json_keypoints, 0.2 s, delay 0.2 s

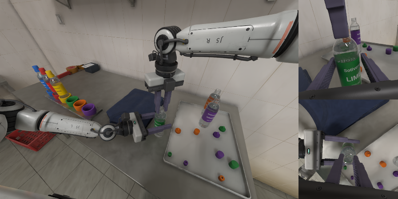R 461 41 195, 0 0 -100, 55 -84 0, 26. L 474 21 109, 57 -81 -16, -82 -57 0, 70. Base. Head 14 40. Camera 153 20 504, 74 18 -64, 24 -97 0
{"right": {"points": [460.7, 41.5, 314.9, 448.0, 60.5, 194.9, 473.4, 21.9, 194.9]}, "left": {"points": [405.8, 118.4, 128.9, 436.8, -4.3, 109.2, 510.4, 47.2, 109.2]}, "base": [0.0, 0.0, 0.000], "head": [0.239, 0.700]}

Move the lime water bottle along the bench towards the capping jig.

{"right": {"points": [460.9, 40.6, 313.9, 443.3, 67.6, 194.1, 478.0, 14.8, 193.7]}, "left": {"points": [405.9, 118.5, 129.9, 438.7, -2.9, 109.1, 509.0, 46.4, 109.4]}, "base": [-0.1, 0.0, 0.000], "head": [0.242, 0.700]}
